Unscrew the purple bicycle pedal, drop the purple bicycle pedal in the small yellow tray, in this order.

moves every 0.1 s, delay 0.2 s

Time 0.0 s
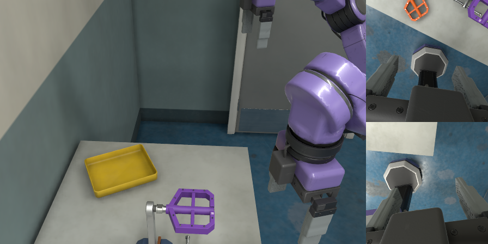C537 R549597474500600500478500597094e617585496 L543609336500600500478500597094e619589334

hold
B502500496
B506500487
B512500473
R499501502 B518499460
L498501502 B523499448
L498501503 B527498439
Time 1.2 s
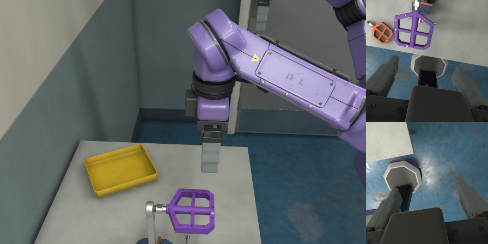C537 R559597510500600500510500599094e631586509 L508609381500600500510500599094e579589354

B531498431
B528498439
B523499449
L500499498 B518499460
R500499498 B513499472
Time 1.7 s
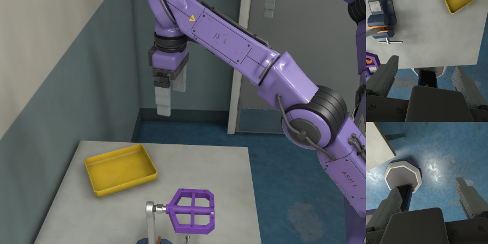C537 R573597533500600500534500594094e643586515 L493609421500600500534500594094e556590377

L501499497 B507499486
R499499498 L500499497
hold
hold
hold
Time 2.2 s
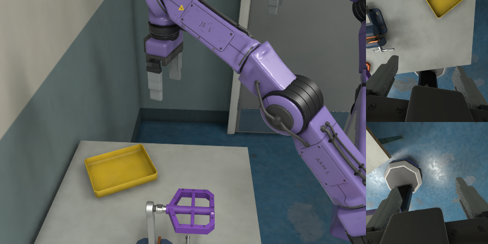C537 R577597537500600500539500592094e645586515 L491608429500600500539500592094e551589382

L500501501
hold
hold
hold
hold
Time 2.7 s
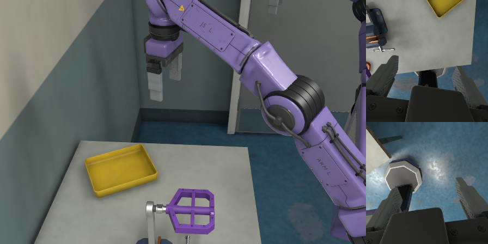C537 R577597537500600500539500592094e645586515 L491609429500600500539500592094e551589382

hold
L503501489500499500500 B500500500
L506502476500497500500
L511503458500495500500
L515504444500493500500
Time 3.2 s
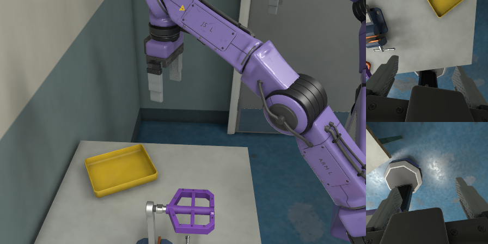C537 R577597538500600500539500592094e645586515 L491609426500600500538500593094e554585379

L518506433500492500500
L519508429500491500500
L517509435500492500500
L515510444500493499500e520490448
L513510451499493499500e497505429
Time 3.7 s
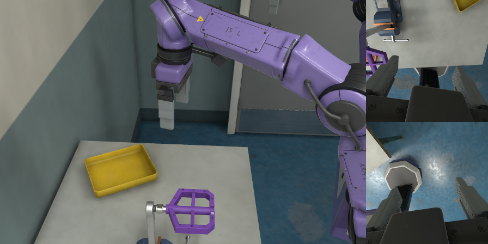C537 R577597537500600500539500592094e645585515 L498612400499600500527500596094e569571358

L513511449499492499500e479524406
L514512441499491500500e471543395
L514514436500489501500e473556402
L514515439500489501500e480560418
L512515449500490500500e486555439
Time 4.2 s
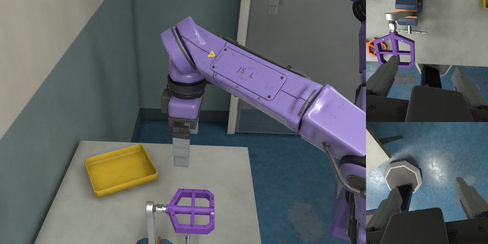C537 R577597537500600500539500592094e645585515 L503616380500600500517500598094e566576330

L509513461499492500500e491544458
L506510473499494499500e495530475
L503506485
hold
hold
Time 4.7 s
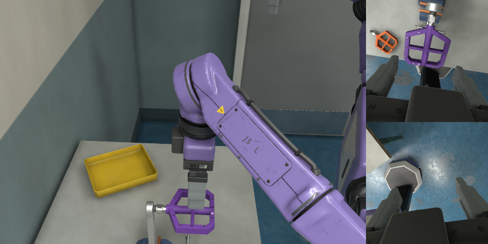C537 R577597537500600500539500592094e645585515 L508622362499600501505500600094e560597304

hold
L497501505492500500497
L492501510484500501486
L484503517474500501500
L477504523467500501486e484461567
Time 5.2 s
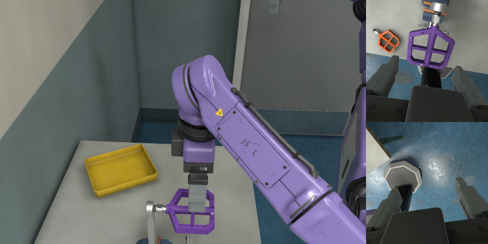C537 R577597537500600500539500592094e645586515 L507622362500600493505507600080e560595307

L471508526460500502500e479464585
L468513527455500502486
L470521522451501503500e484482606
L474527516449501503489e492493610
L482530504447501503500e500504606
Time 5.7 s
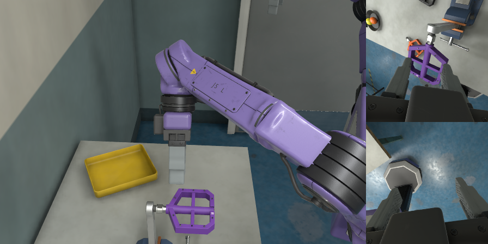C537 R577597537500600500539500592094e645586515 L496626372499580440504560580052e553581342

L490529492447501503495e503515596
L495525480447501503500
L498519473447501503500
L498511471447501502500
L499504473449501502500e493540548
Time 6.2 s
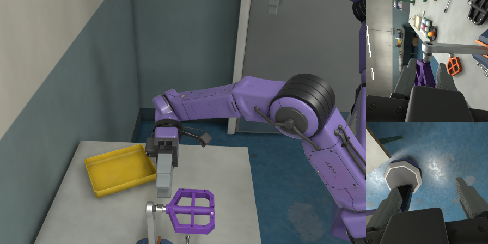C537 R577597537500600500539500592094e645586515 L491638369496517401501599517036e552587380

L499499481455501502500e494539540
L500497489462501502500e495537533
L500497496471501501500e496530524
L501498499479500501500e496522514
L500499500488500500500
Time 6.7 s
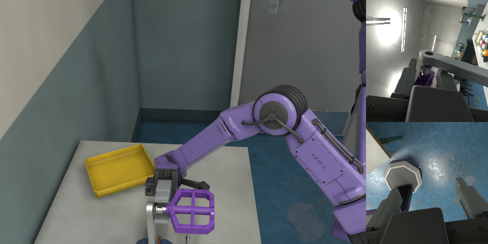C537 R577597537500600500539500592094e645586515 L490638361496456410498590456036e550603396

L500499500495500500464
L500500499503500500500
L501501498510500500500
L501502498520500499500
L501503497529499499500
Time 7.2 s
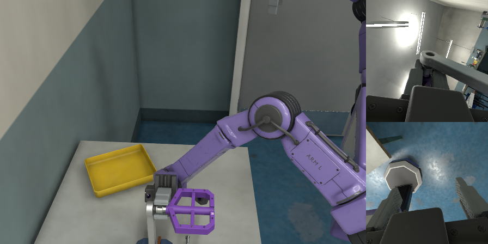C537 R577597538500600500539500592094e645586515 L490638361496450413498587450018e549604397

L501504497540499498500
L502504497549499498500e509454449
L502505498554499498500
L502505498556499498500
L502505499556499498500e507470418
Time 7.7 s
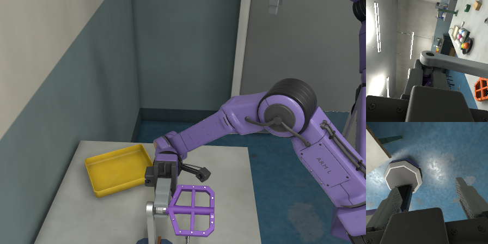C537 R577597538500600500539500592094e645586515 L490639361495504400501600504018e551588379

L502505500557499498500e505482408
L502505500557499498500e503495402
L502505501557499498500e504508401
L502505501557499497500e505520403
L502504502557499497500e507532407
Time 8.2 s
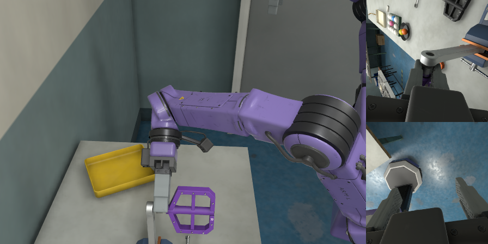C537 R577597538500600500539500592094e645586515 L490640362496569428504572569018e552580351

L502504502557499497500e506547410
L502504503556500497500e503568414
L502503504556500497500e500586422
L502503504556499497500e502597434
L502502503556499497500e509596447
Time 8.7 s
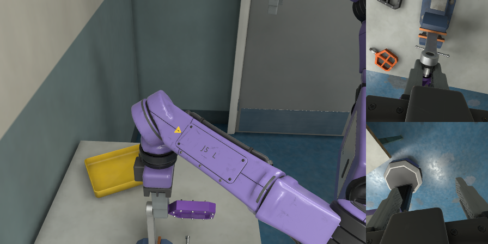C537 R577597537500600500539500592094e645586515 L490640363501600509506491599018e554602306

L502501503556499497500
L502501503555499497500
L502500503555499497500
L502500503555499497500
L502499502555499497500
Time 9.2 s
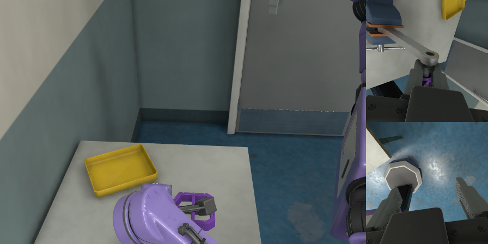C537 R577597537500600500539500592094e645586515 L490640364504561579503421561018e560635289

L503498502554499497500e523545494
L503498502553499497500
L503498501550500497500e509526501
L503498501546500497500
L503498501538500498500e496501502
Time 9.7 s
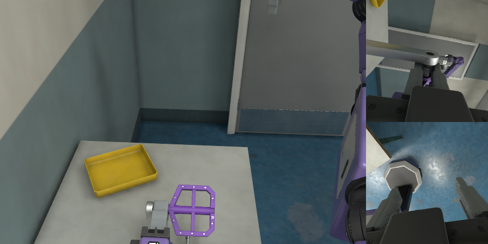C537 R576597537500600500539500592094e645586515 L490639364505493600500400493018e568651286

L503499501530500498500e490490502
L503499501518500499500
hold
L503500501502500500500
hold
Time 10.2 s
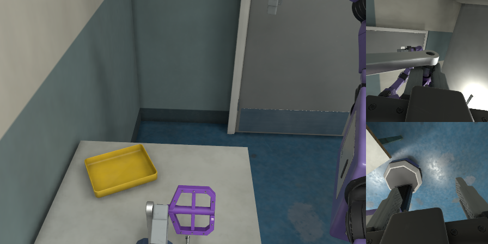C537 R576597537500600500539500592094e645586515 L490638364504447585497415447018e566652287

hold
L503500502492500501516
L502501502483500501500
L500501501471500502500
L499502501460500502500
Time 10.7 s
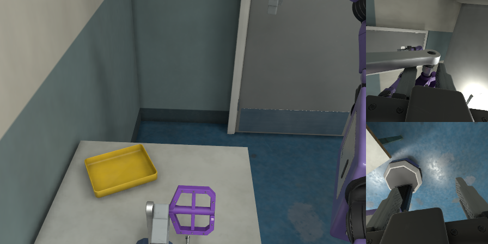C537 R577597537500600500539500592094e645586515 L491638365504453588498412453034e567652287

L498503501448500502500
L498504499440499503500
L498504498435499503500
L498505497434499503500
L498504497433499503500
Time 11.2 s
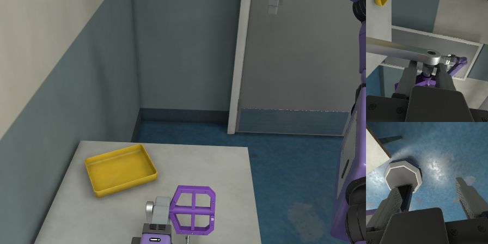C537 R577597537500600500539500592094e645586515 L491640365506523597501403523034e566645286

L498504496433499504500
L498502495432499504500
L499501495432499504500
L499500495432500504500
L499500495432500503500
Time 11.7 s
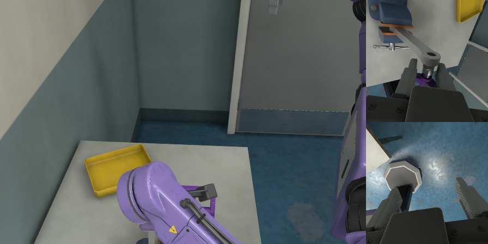C537 R577597537500600500539500592094e645586515 L491641364503593537504463593034e552621297

L500499494433500503500
L500498494433500503500
L500497494433501503500
L500496495432501503500e505450615
L501495496432500503500e513465629
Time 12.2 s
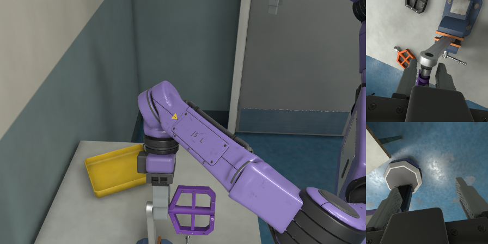C537 R577597537500600500539500592094e645586515 L490641362498584445504555583034e546592328

L501494496432500503500e517488636
L501493496433499503500e514515628
L500492497435500503500e508538611
L500493499441500503500e504549587
L501494501450500503500e500550563
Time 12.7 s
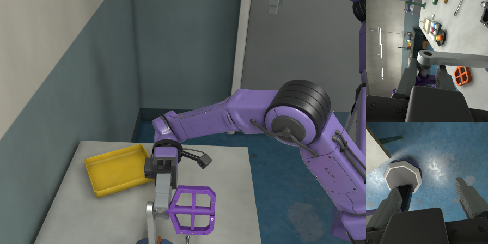C537 R577597538500600500539500592094e645586515 L490640361495502400501600502034e550589380

L502496501461500502500e497542541
L502497501472500501500e496531524
L501498501483500500500
L500499500492500500466
L500500499501500500500
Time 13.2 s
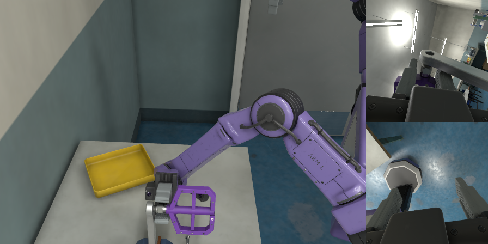C537 R577597537500600500539500592094e645586515 L491638361496449414498586449034e549605397

L500501499509500500500
L501502498520500499500
L501502498529500499500
L501503497540499498500e504458458
L501504498548499498500e508454448
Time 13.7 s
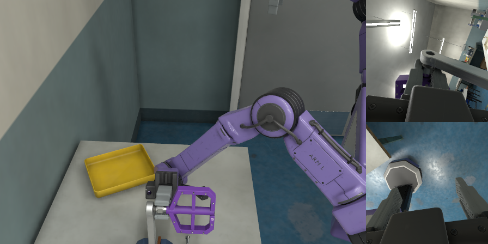C537 R577597537500600500539500592094e645586515 L491638361495459409498591459018e549602395

L501505498554499498500
L501505499556499498500
L501505500556499498500e506471416
L501505500556499498500e504483408
L501505501556499498500e503497402
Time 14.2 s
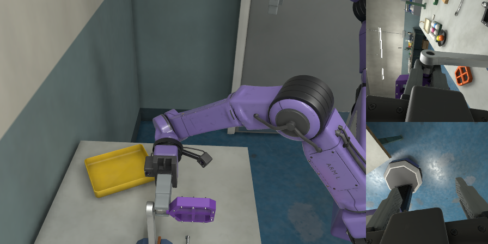C537 R577597538500600500539500592094e645586515 L491639361496536407502593536018e552582366

L501504501556499498500e504509402
L501504502556499498500e505521404
L501504502556499498500e507533408
L501503503556499497500e506547412
L501503504556500497500e503568415
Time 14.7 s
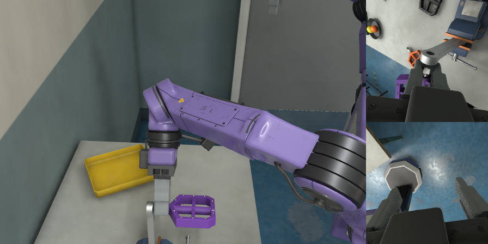C537 R577597537500600500539500592094e645585515 L491640362498592461505539592018e553586326

L501502504556500497500e500586423
L501501504557500497500e502596435
L501501504556499497500e509594449
L501500503556499497500
L501499503555499497500
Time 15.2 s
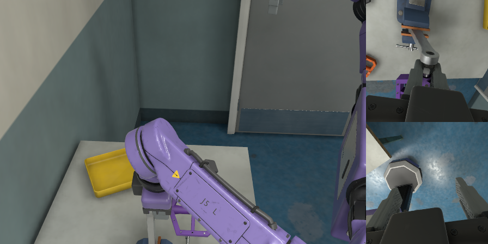C537 R577597537500600500539500592094e645585515 L491640364502591541505459591018e554618296

L501499503555499497500
L501498502555499497500
L501498502555499497500
L502497502555499497500e523544494
L502497501554499497500
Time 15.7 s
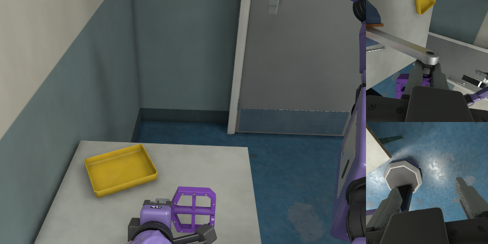C537 R577597537500600500539500592094e645586515 L491639365505533594502405533018e565644287

L502497501551500497500
L502497500546500497500e501516503
L502498500538499498500e496501502
L502499500530499498500e490489502
L502499500518499499500
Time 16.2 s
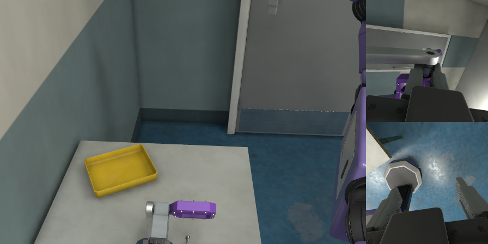C537 R576597537500600500539500592094e645586515 L491638365505461592498408461018e568654287

hold
hold
hold
hold
L501500501493500500516
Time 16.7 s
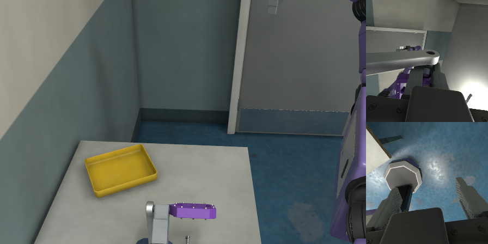C537 R576597537500600500539500592094e645586515 L491638364504447585497415447018e566651287

L501501501484500501500
L500502502471500501500
L499503501460500502500
L498504501448500502500
L498504499440499503500
L498504498435499503500
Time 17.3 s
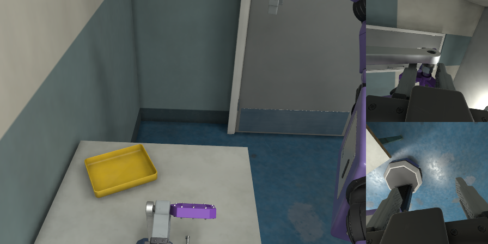C537 R577597537500600500539500592094e645586515 L491639365506479598499402479034e568650286

L498504497434499504500
L498504497433499503500
L498504496433499504500
L498503495432499504500
L499501495432499504500
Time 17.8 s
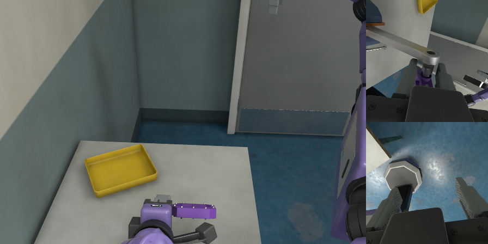C537 R577597537500600500539500592094e645586515 L491640365505565576503424565034e558632291

L499500495432500504500
L499499495433500503500
L500499494433500503500
L500498494432500503500
L500497494432501503500
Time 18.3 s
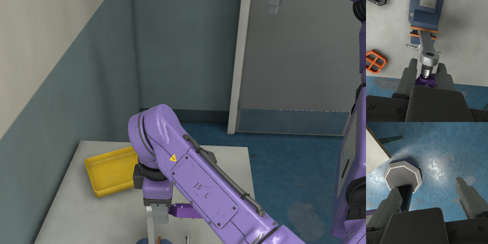C537 R577597537500600500539500592094e645586515 L491641363500600490505510599034e547602313

L500496495432500503500e505450615
L501496496433500503500e513466628
L501494496433500503500e517488635
L501493496433500503500e514515627
L500492497434500503500e508538611
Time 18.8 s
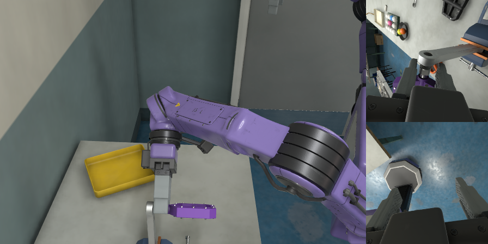C537 R577597537500600500539500592094e645586515 L490641361496548412503588548034e548584360

L501493499441500503500e503549588
L501494501449500503500e500550564
L502496501461500502500e497541541
L502497501472500501500e496531525
L501498501483500500500
